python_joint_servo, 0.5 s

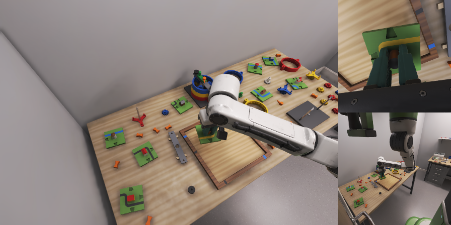R joints -78 -47 67 128 43 -101 59, 640 -174 95, 0 0 -100, 48 88 0, 17. Torso joints 546. Base. Head -41 54. Camera 498 147 658, 44 -38 -81, -65 -76 0
arm.servo_j([-1.363, -0.818, 1.166, 2.229, 0.750, -1.758, 1.031])
arm.gripper.move(0.017)
torso.move(0.546)
base.move(0.000, 0.000, 0.000)
head.move(-0.709, 0.945)

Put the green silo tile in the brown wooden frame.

arm.servo_j([-1.312, -0.782, 1.331, 2.082, 0.769, -1.766, 1.483])
arm.gripper.move(0.012)
